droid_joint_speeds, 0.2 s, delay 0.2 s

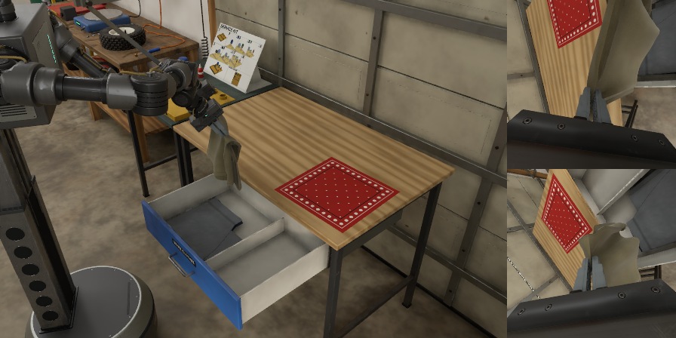R joints 83 15 -96 86 -67 -39 64, 656 -90 436, 57 2 -82, -82 -2 -57, 5. L joints 36 -1 -25 90 -34 -93 -30, 652 78 435, 57 2 -82, -82 -2 -57, 7. Torso joints 943. Base. Camera 505 -1467 1226, 15 81 -56, 98 -20 -3

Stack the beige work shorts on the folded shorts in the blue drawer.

[0.00, 0.16, -0.05, -0.06, 0.37, 0.22, -0.66, 1.00, 0.11, 0.01, -0.36, -0.09, 0.22, -0.15, 0.45, 0.94, 0.000, 0.000, 0.000, 0.00]
